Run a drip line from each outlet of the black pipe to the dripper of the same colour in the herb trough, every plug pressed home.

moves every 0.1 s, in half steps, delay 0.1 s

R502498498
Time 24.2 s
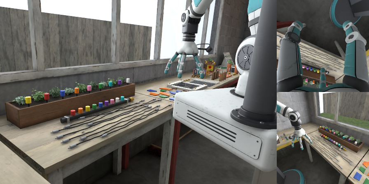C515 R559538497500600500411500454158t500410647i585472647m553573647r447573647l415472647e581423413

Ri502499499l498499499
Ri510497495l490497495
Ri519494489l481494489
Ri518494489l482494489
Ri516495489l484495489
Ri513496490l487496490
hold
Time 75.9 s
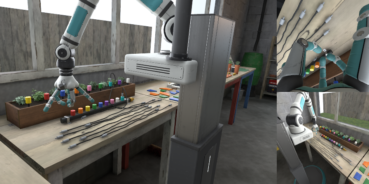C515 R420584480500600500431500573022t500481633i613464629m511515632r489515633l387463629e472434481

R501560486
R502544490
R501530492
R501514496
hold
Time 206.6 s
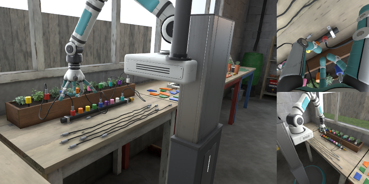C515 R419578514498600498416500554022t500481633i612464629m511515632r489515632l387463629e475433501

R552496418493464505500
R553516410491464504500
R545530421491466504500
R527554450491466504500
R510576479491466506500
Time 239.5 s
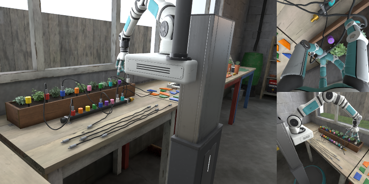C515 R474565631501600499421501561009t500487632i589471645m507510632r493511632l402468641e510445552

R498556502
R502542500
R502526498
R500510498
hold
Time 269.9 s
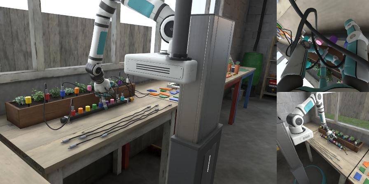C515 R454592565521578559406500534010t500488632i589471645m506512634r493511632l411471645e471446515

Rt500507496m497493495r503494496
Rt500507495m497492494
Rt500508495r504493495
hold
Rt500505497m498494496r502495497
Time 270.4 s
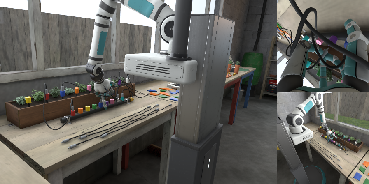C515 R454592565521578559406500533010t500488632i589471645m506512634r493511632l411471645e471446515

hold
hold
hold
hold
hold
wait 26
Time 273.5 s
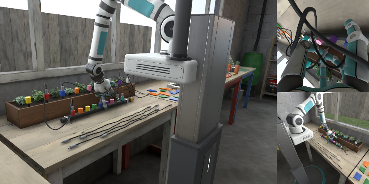C515 R454592565521578559406500533010t500488632i589471645m506512634r493511633l411471645e471446515

hold
R504508499500500502500
R507518497499500504500
R506518499499500504500
R504512501t500506496m497493495r503494496
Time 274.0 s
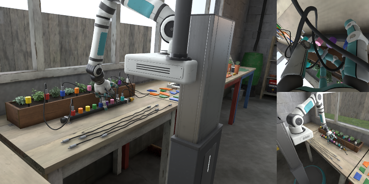C515 R455594565520578559406499534010t500488632i589471645m506512634r493511633l411471645e470447515

R502508500t500507495
R502508498m497492494r503494495
R503504496498500502500t500506496m497493495r503494496
R503502494495500503500t500507496
R501502494493500503500m498492495r504494496
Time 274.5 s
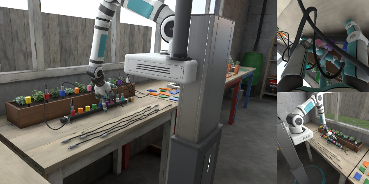C515 R455596565519579558406498534009t500488632i589471645m506512633r493511632l411471645e469449516

R501502494494500501500
R501500496496500501500
hold
R502500498
hold
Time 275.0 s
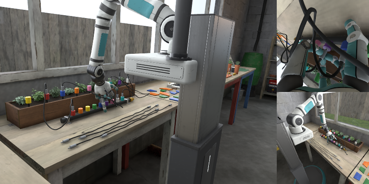C515 R454596564518581555406498534010t500488632i589471645m505513634r493511633l411471645e470448516

Rt500508494m497491493r504493494
Rt500509494m497490492r505493494
hold
R502504500t500509493m496490492r505492494
R502506500
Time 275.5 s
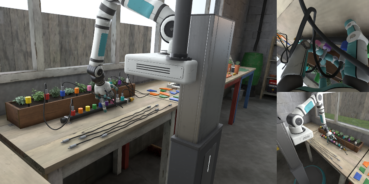C515 R454596564518581555406498534010t500488632i589471645m505513634r493510632l411471645e470448516

R504508501
R504508501t500510493m496489492
Rr506492493
R502506500t500511493m496488492
Rm496488491
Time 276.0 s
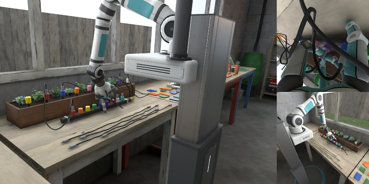C515 R454597564518581555406498534009t500488631i589471645m504513633r492510632l411471645e470449516

hold
hold
R504506503
R504508503
R502510502
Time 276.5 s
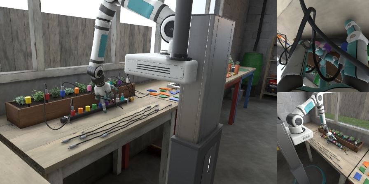C515 R454598564518581555406498534009t500488632i589471645m504513633r492510632l411471645e470449516

R504510503
R504510503
hold
hold
R504504501t500509493i502499499m497490492r506493494l498499499
R504498499t500503497i512496494m500495496r502498497l489496494
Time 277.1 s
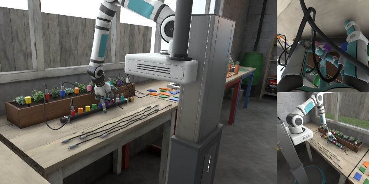C515 R454598564518582554406498534009t500488632i588471645m504513633r492510632l411471645e470449517

Rt500496500i515495492m504501499r498503500l483494490
R503496496t500493501i522493486m506503499r497505500l484495489
R498490487t500493501i521494485m506503499r497505501l488496491
R491480480t500494501i516495486m504502500l491497492
R484464475i506498494
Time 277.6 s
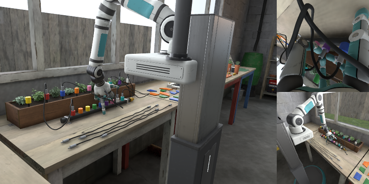C515 R454597562518582555406498534020t500481632i610464632m510515632r490514632l393465634e470448516

R480446476i502499498
R479426484i501500499
R480410496t500501500i502499498
R484400509498500500500i501500499
R491396517496500501500t500502500
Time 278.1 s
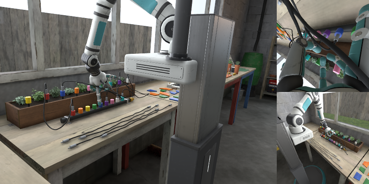C515 R448578558518581555406498534023t500479633i613463629m511515632r489515633l388463629e475436508

R502394523489504506500
R509398526480508509500
R514412525474508509500
R514432521476506510500
R510462512484504507500
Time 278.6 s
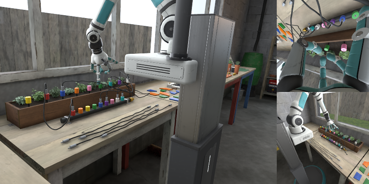C515 R449553564514590541408497538022t500481633i613463629m511515632r489515633l388463629e494418507

hold
hold
hold
hold
R504498501
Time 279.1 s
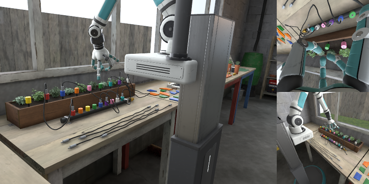C515 R449551564513592537408497540022t500481633i613463629m511515632r489515633l388463629e498416507

hold
R506498501
hold
hold
hold
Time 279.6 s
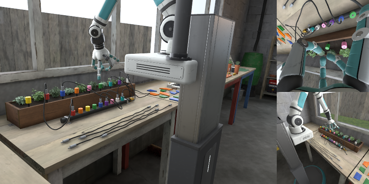C515 R449550564513592537408497540022t500481633i613463629m511515632r489515633l388463629e499415507

hold
hold
hold
hold
hold
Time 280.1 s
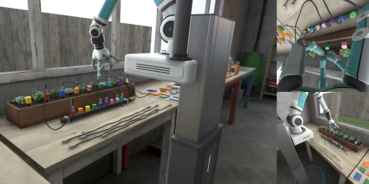C515 R449550564513592537408497540022t500481633i613463629m511515632r489515633l388463629e499415507

hold
hold
hold
hold
hold
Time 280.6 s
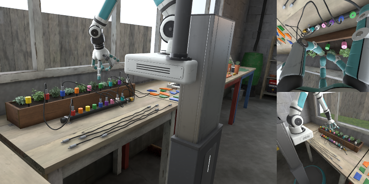C515 R449550564513592537408497540022t500481633i613463629m511515632r489515633l388463629e499415507

hold
hold
R522500504496502501500
R544502506489504504500
R570502509487504506500
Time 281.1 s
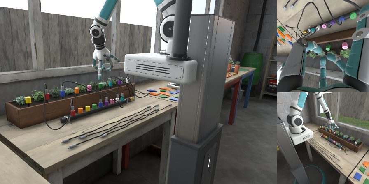C515 R452551565513593535409498541022t500481633i613463629m511515632r489515633l388463629e499415508

R585504511489502506500
R597504512489502504500
R604506511489504504500
R605506513489504506500
R607508515487504506500
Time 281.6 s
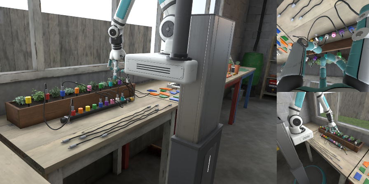C515 R475552567509597524410498544022t500481633i613463629m511515632r489515633l388463629e511410510

R605514517487504504500
R602520523489504504500
R597528528489504504500
R594536533489504504500
R587544538489502504500
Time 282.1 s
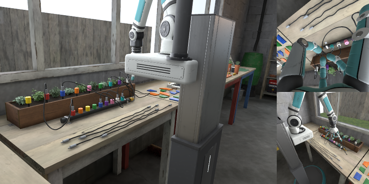C515 R502558573505599512412498547022t500481633i613463629m511515632r489515633l388463629e523409516

R582550543489502504500
R575558544489502504500
R572564542489504502500
R560574537491502503500
R547582531496502501500
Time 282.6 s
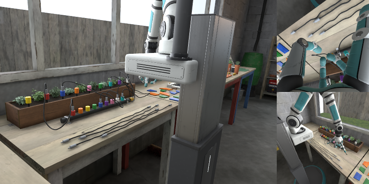C515 R522574584501600501413500550022t500481633i613463629m511515632r489515633l388463629e530419535

R531584520498500500500
R516580511500500500500
R508570503
R502558500
R500544500
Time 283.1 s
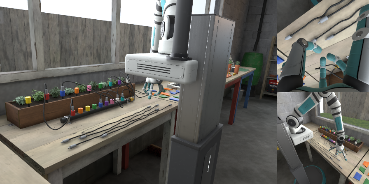C515 R528595589500600499413500550022t500481633i613463629m511515632r489515633l388463629e532436552

R498530500
R498514498
R501504496
hold
hold
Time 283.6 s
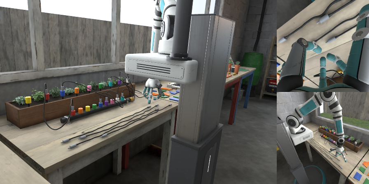C515 R528601589500600500413500550022t500481633i613463629m511515632r489515633l388463629e532442556

hold
hold
R498498498
R497498495
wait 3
R496506491500502500500
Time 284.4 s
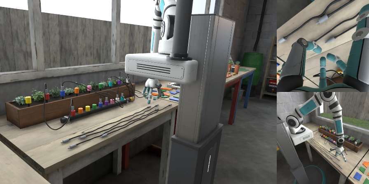C515 R527601589500600500413500550022t500481633i613463629m511515632r489515633l388463629e531442556

R491514482500504500500
R487524473500506500500
R487528471500506500500
R487528473500506500500
R488526477502506500500
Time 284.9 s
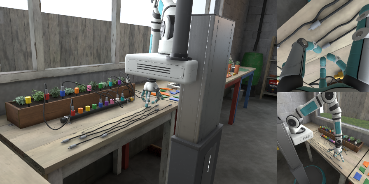C515 R524607583500600499416501554022t500481633i613463629m511515632r489515633l388463629e529445558

R493524484
R498524489500502500500
R501518496
R500512498
hold
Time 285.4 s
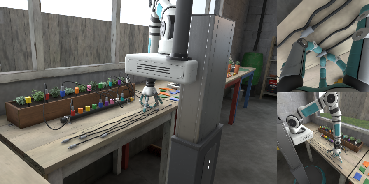C515 R523613581500600500417500556022t500481633i613463629m511515632r489515633l388463629e526450560

R500500498
hold
hold
R500500498t500503500m498498500r502497500
R500502498t500505500m497496500r503496500
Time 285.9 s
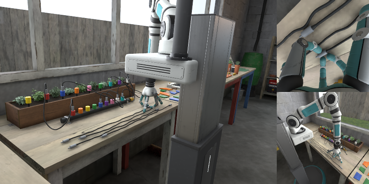C515 R523613581500600500417500556022t500481633i613463629m511515632r489515633l388463629e526451561

Rr503496500
Rt500505500m497496500r503496500
Rt500505500m497496500r503496500
R500496498t500501500m500499500r500499500
R500484498t500504497i498501502m498497497r503496497l501501502
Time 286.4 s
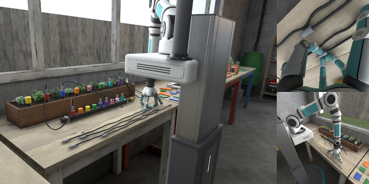C515 R523614581500600500417501556012t500486633i613463629m508511633r492511634l388463629e526451561

R500468498t500508494i494502505m495494495r505493494l504501503
R497444495t500511492m494492493r506491492l506502505
R494426491t500510493i494502505r505492493l506502505
R488410488500502500500i494502505l506502505
R480402486i494502505l506502505
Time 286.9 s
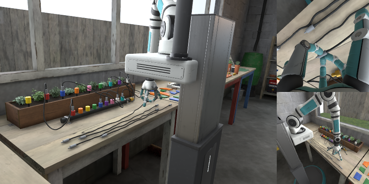C515 R522601580500600500417500556009t500487632i607466634m507511632r493510633l393465634e527441555

R468400484i494502504l506502504
R459404482i494502504l506502504
R449408480500502500500i493502504l506502504
R439414479i493502504l507502504
R428424481i493502504l507502504
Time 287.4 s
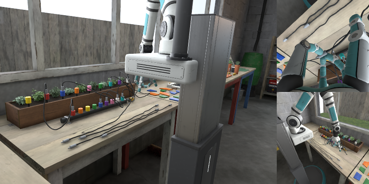C515 R511575575501600501418500557009t500487632i598468641m507511632r493510633l402468640e524421537

R420436483498502502500i493502503l507502504
R411450488i495502503l506502503
R402466490500502502500
R397482494
R395494495
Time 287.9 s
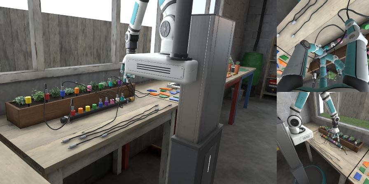C515 R487561572500600500419500559009t500487632i590471645m507511632r493510633l411471645e517414523

R395502497500502500500
R396504499
R396506499500502502500
R396506499
R398512504
